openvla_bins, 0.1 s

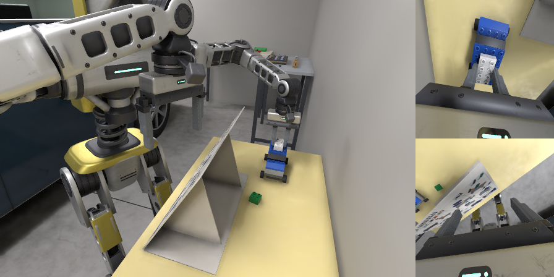R -66 -12 484, -3 89 45, -71 31 -64, 110. L 267 15 906, -2 89 45, -95 -16 27, 30. Base. Camera 532, 3 -89 -45

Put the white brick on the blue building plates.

128 128 128 128 128 128 255 128 128 128 128 127 129 96 128 128 128
